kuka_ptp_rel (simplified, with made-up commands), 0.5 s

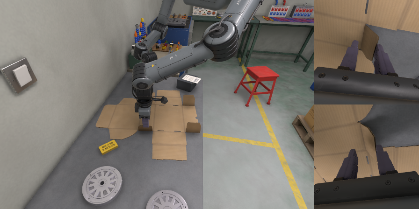R joints 10 13 -40 88 -65 -70 -42, 343 -46 87, 5 8 -100, -55 -83 -10, 40. L joints 53 24 -85 60 -64 -18 86, 484 168 87, -5 -7 -100, 55 83 -9, 36. Torso joints 624. Base. Camera 750 712 671, -41 -67 -62, -86 52 0

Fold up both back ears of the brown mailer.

R: PTP_REL {A1 6.74, A2 -2.84, A3 -8.86, A4 -8.98, A5 14.18, A6 7.80, A7 -6.39}
R: GRIP(24.3)
L: PTP_REL {A1 -3.66, A2 -2.83, A3 1.17, A4 1.33, A5 1.14, A6 0.20, A7 2.15}
L: GRIP(23.7)
